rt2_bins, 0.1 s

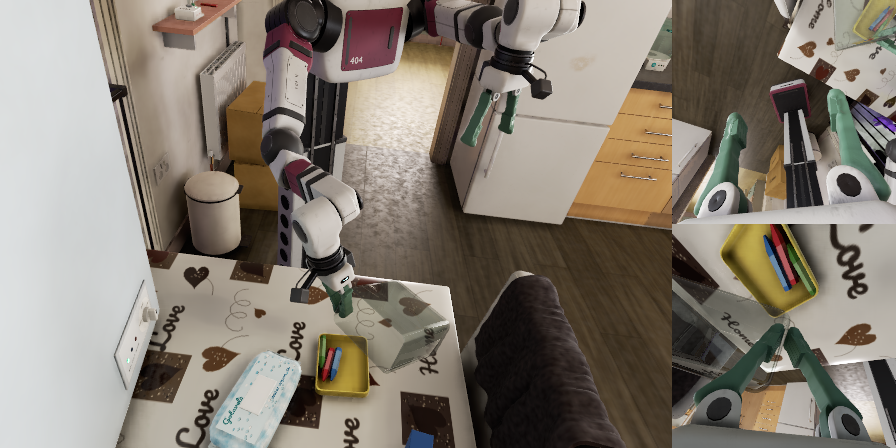R 526 -368 106, 19 25 -95, -98 1 -19, 2. L 526 -57 406, 0 0 -100, 0 -100 0, 100. Camera 942 -767 739, -60 52 -60, 60 80 9

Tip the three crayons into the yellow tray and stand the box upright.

0 131 129 134 113 126 147 254 128 128 128 128 128 128 0
